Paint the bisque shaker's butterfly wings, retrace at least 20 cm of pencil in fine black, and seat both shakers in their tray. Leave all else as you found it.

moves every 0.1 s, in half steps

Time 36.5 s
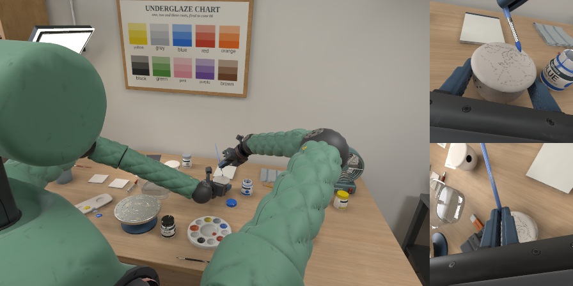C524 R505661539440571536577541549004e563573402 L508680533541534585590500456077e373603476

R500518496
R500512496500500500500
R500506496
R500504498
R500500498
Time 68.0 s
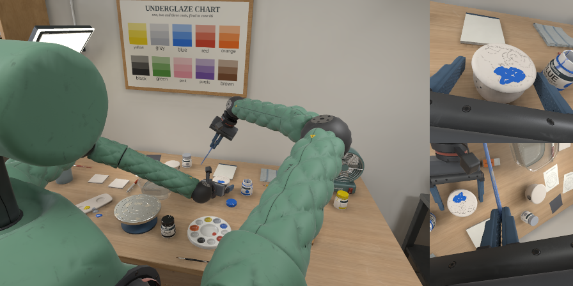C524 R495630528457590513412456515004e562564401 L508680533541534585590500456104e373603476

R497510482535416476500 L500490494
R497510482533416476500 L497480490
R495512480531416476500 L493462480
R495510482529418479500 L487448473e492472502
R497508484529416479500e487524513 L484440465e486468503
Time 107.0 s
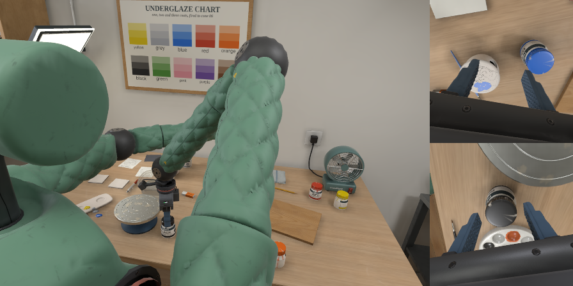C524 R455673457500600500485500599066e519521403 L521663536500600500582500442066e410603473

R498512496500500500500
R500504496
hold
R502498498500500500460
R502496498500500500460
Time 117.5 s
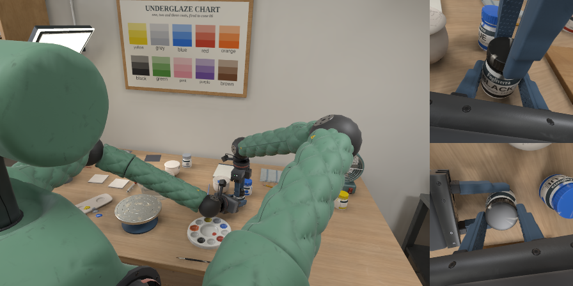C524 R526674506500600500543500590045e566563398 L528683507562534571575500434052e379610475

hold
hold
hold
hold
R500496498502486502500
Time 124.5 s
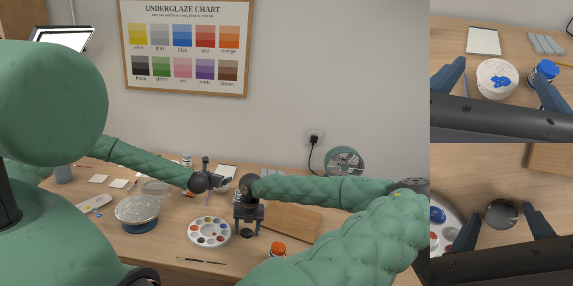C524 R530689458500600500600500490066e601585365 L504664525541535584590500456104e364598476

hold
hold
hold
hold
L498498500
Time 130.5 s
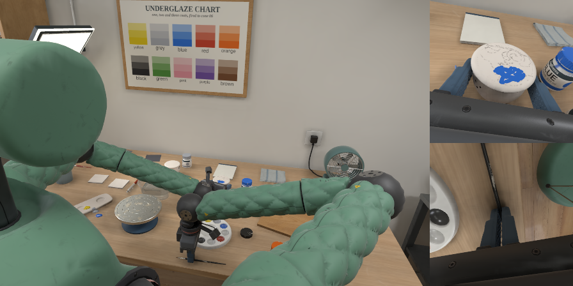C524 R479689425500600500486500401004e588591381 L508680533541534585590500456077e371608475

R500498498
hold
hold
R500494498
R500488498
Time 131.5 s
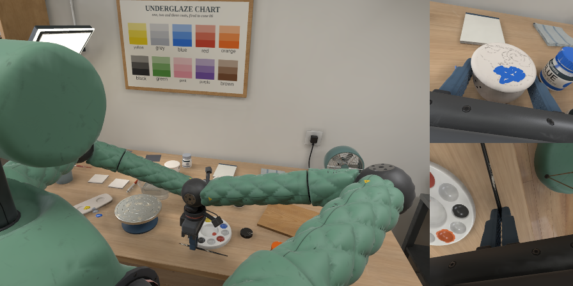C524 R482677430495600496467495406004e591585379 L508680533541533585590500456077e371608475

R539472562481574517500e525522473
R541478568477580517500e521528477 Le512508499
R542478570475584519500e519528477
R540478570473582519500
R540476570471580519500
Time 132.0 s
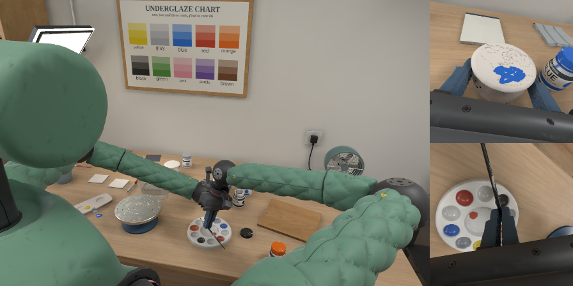C524 R493672449470594485416466458004e596590372 L508680533541533585590500456077e371608475

R540476572467578520500
R540476572465578520500
R538476570463576522500
R540476572459576524500e496528502
R540474574457572524500
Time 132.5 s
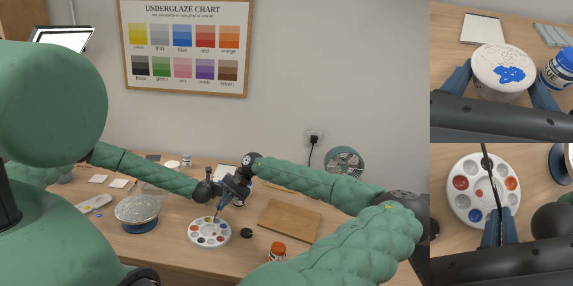C524 R504666470440579485423449538004e598596370 L508680533541533585590500456077e371608475

R540474576455572526500
R538474574453570528500
R540472576453566530500
R540472578452564532500
R540472576450562535500
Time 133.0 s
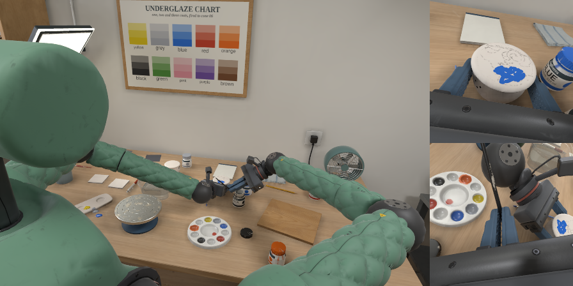C524 R515659491416554500479466592004e596603371 L508680533541533585590500456077e371608475

R540474574450558537500
R538480572452552538500
R529502555463540530500
R518528531479524517500
R507544516490512508500
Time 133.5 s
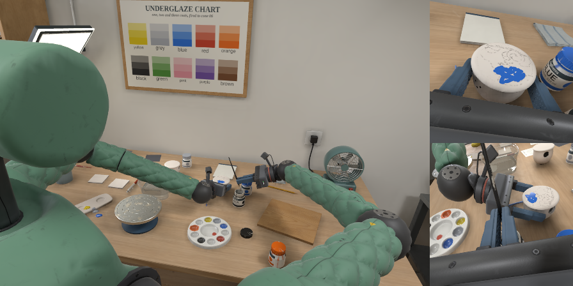C524 R523660506408534518519499598004e593612373 L508680533541533585590500456077e371608475

R500552502
R498542498500500500500
R498528496
R500512498
R500502498
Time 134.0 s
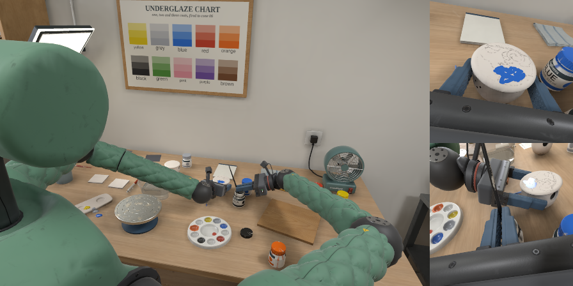C524 R523669506408534518519500598004e591618374 L508680533541533585590500456077e371608475

R498490498
R498480498
R500462498e493484512
R500446498
R496438506498504496500
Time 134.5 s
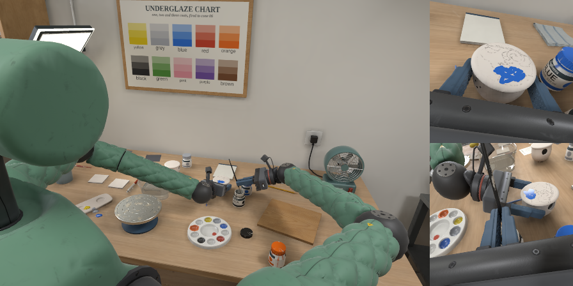C524 R523661506408534518520500598004e592613373 L508680533541533585590500456077e371607475

R487442521494510492500
R473462551485524483500
R458486580473536475500
R451500597463546474500
R447504603457550478500
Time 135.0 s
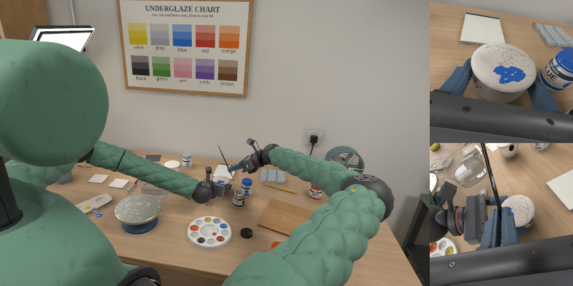C524 R513655525424556533549517586004e585595384 L508680533541533585590500456077e371607475

R445506603451554486500
R449506597452554492500
R460508576460544498500
R471514554472534503500
R485522525484520503500
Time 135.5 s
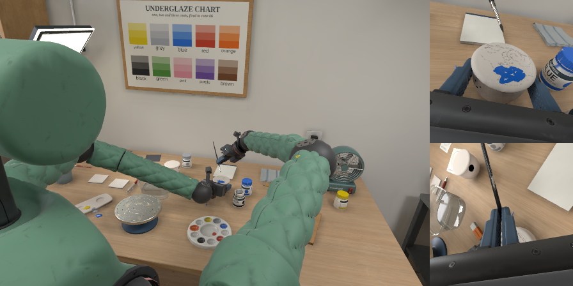C524 R502659546439571536577540550004e559582405 L508680533541533585590500456077e371607475

R496524506
R502518498
R500514496
R498508496
R500504496
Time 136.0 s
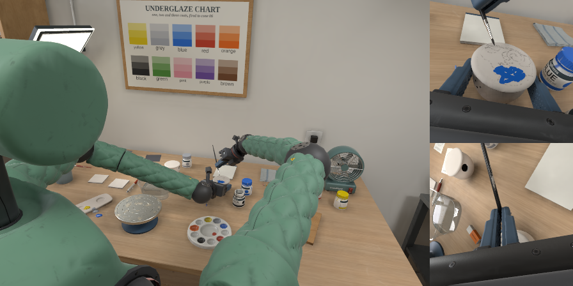C524 R502664547440571536577541549004e556585407 L508680533541533585590500456077e371607475

hold
hold
hold
hold
hold
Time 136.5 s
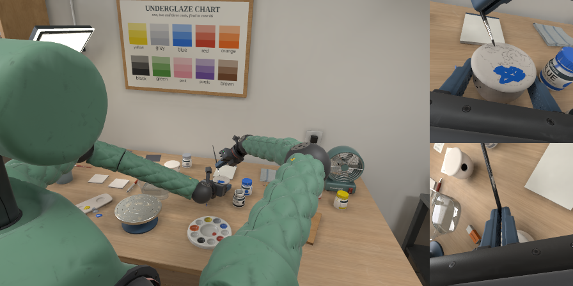C524 R502664547440571536577541549004e556585407 L508680533541533585590500456077e371607475

R500496496
hold
hold
R496498508
R493502516
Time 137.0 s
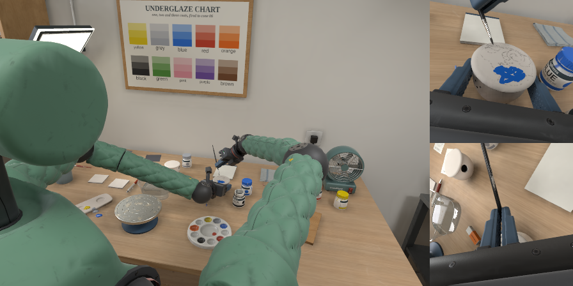C524 R501664548439571536577541549004e555585408 L508680533541533585590500456077e371607475

R493504512
R498502502
R500500496
R502500496
R504498496
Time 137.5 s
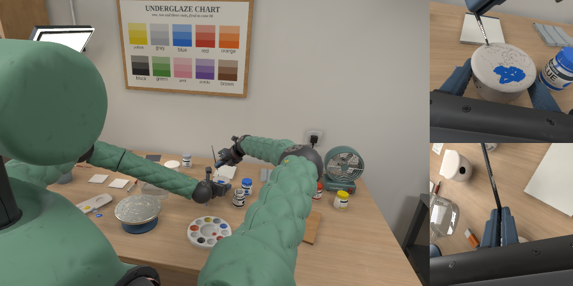C524 R501666550440571536577541549004e553587409 L508680533541533585590500456077e371607475

R506498494
R508498492
R508498494
R510498494
R510498496
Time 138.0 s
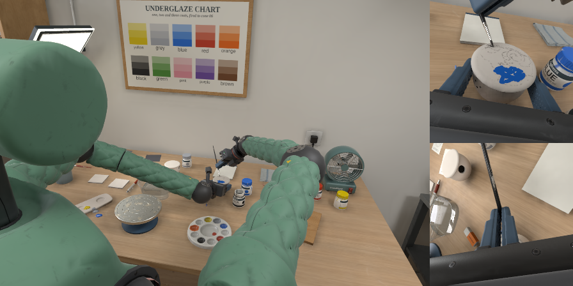C524 R503666549439571536577541549004e554587408 L508680533541533585590500456077e371607475

R510498496
R510498496
R510498494
R508498494
R508498494
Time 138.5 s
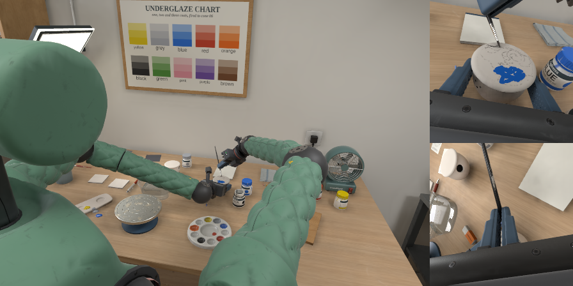C524 R505666548439571536577541549004e555587407 L508680533541533585590500456077e371607475

R508498494
R508498494
R508498494
R508498494
R510498492
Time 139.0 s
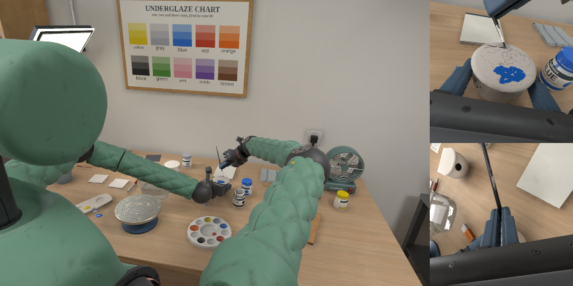C524 R507666547439571536577541549004e557587407 L508680533541533585590500456077e371607475

R510498492
R510498492
R508498494
R508498492
R508498492
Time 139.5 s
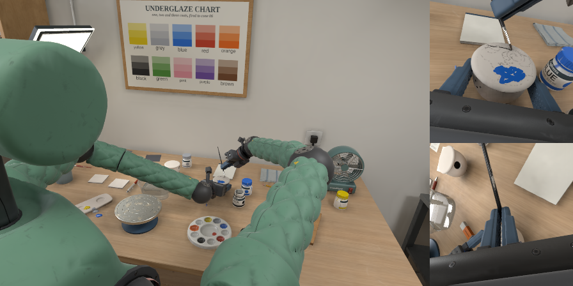C524 R509666546440571536577541549004e558587406 L508680533541533585590500456077e371607475

R508498492
R506498492
R505498490
R503498490
R503498490
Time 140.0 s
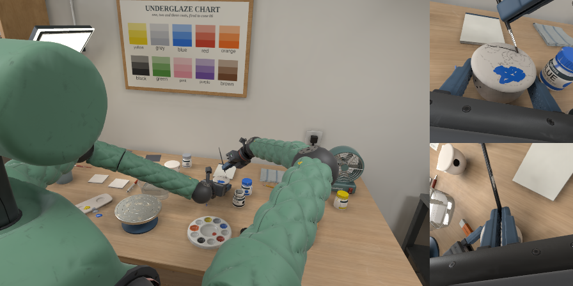C524 R510666545440571536577541549004e561586404 L508680533541533585590500456077e371607475

R503498490
R505498490
R505498490
R508498492
R508498492
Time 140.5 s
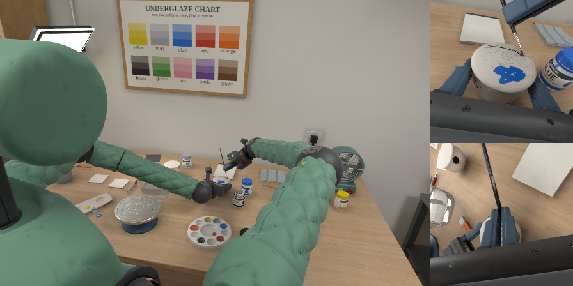C524 R511666543439571536577541549004e563586403 L508680533541533585590500456077e371607475

R508498492
R508498492
R506498492
R504496494
R502492496
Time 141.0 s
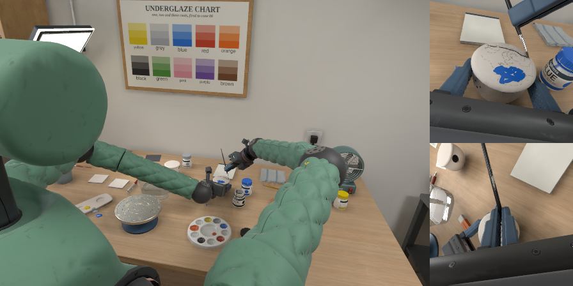C524 R513666542440571536577541549004e564585402 L508680533541533585590500456077e371607475

R500482496
R500468496
R500456498
R502452498
R502468498
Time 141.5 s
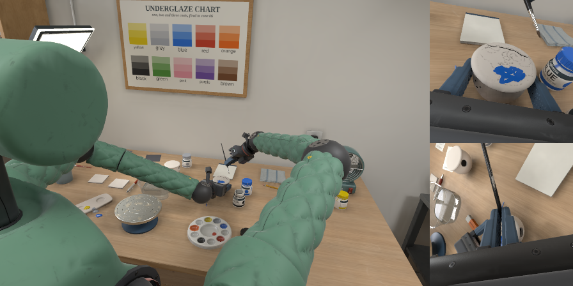C524 R513657542440571536577541549004e565580401 L508680533541533585590500456077e371607475

hold
R498498496500500502500
hold
R502496496502500500500
R503496488506494498500
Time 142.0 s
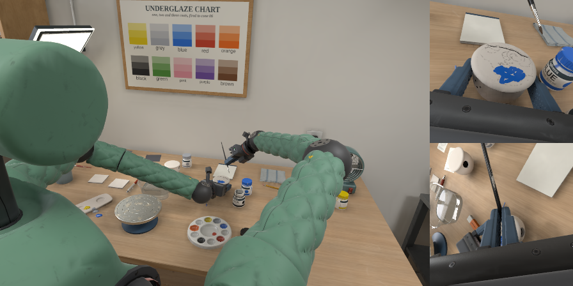C524 R513657541439571536577540550004e566579401 L508680533541533585590500456077e371607475

R507496476512486497500
R516494451528470497500
R522494427544454498500
R527490409552446507500
R527492399553444517500
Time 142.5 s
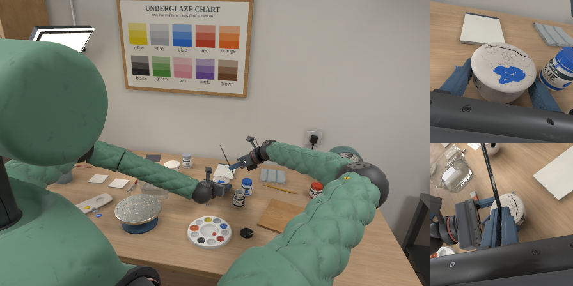C524 R517656524426557534552517584004e583588387 L508680533541533585590500456077e371607475

R527494395549444528500
R523498403540450532500
R517518431525464527500e501590478
R508538462513480517500e482568505 L498504498
R499548482504490508500
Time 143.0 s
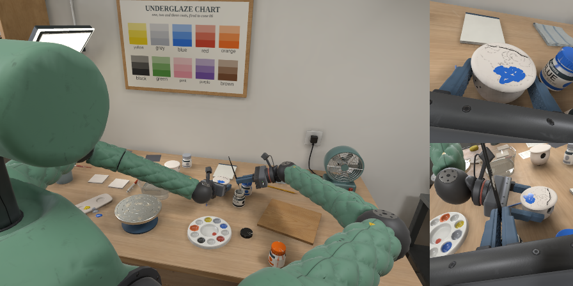C524 R522661506407532519520500598004e593612373 L508680533541534585590500456077e371607475

R498550494
R498536498
R500524498
R500510498
hold
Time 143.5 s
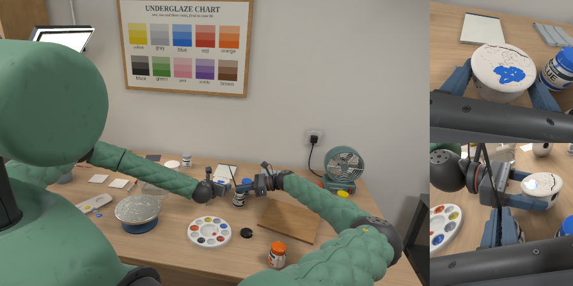C524 R522669506407532518519500598004e591618374 L508680533541534585590500456077e371607475

R500490498
R500478498
R500458498
R498442502500502498500
R495436514496508494500
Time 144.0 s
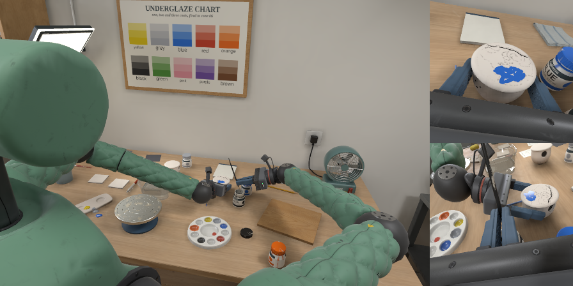C524 R522660507408533519521501598004e592614373 L508680533541533585590500456077e371607475

R484444533489516487500
R467468568475534475500
R455494596458550468500
R448506611447560473500
R449510607443562481500
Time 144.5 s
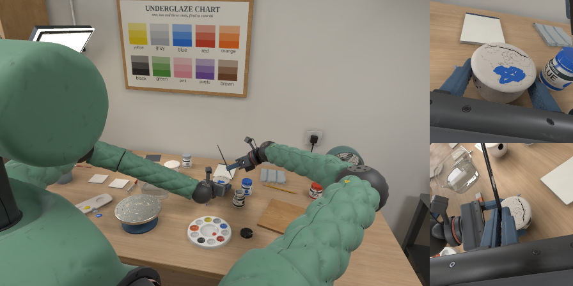C524 R512656529428560535558524578004e583590387 L508680533541533585590500456077e371608475

R457512592446558493500
R467514570456548500500
R482522539474530501500
R495524512492512500500
R502522500
